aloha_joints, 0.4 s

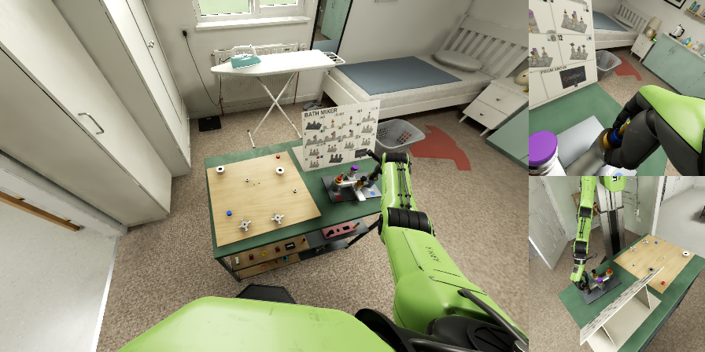R joints 44 24 40 -52 41, 666 -461 86, 10 8 -99, 64 -77 0, 21, tips 13 21 124, 17 69 126, 7 45 69, -10 41 62. Torso joints 786. Base. Camera 124 6 734, 60 5 -80, 9 -100 0
[0.759, 0.421, 0.694, -0.906, 0.712, 0.22, 0.013, 0.021, 0.124, 0.017, 0.069, 0.126, 0.007, 0.045, 0.069, -0.010, 0.041, 0.062, 0.786, 0.000, 0.000, 0.000]

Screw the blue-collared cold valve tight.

[0.760, 0.421, 0.694, -0.906, 0.712, 0.05, -0.001, 0.033, 0.124, 0.030, 0.057, 0.125, 0.007, 0.045, 0.068, -0.010, 0.041, 0.062, 0.786, 0.000, 0.000, 0.000]
